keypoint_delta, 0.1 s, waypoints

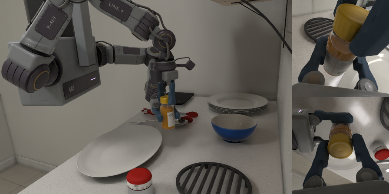R 50 200 691, 0 100 0, 52 0 -85, 38. L 51 256 684, 20 17 -96, -98 0 -21, 39. Base. Camera 382, -2 26 96, 100 8 0

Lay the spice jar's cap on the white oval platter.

R500500500505500491496500509 L500499500538501508462501492 B500500500
